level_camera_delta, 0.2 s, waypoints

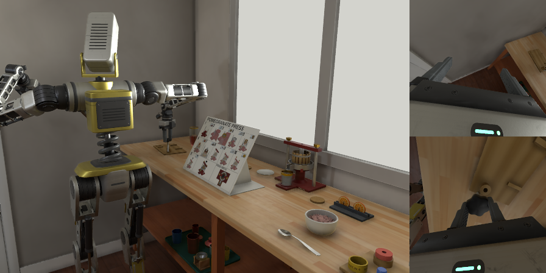R -226 455 1938, 0 100 0, 49 1 87, 42. L -892 172 1729, 3 64 76, 100 0 -4, 110. Base. Camera 551, 0 22 98, 100 0 0

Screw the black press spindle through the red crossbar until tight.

R501472503500498500489 L500500500
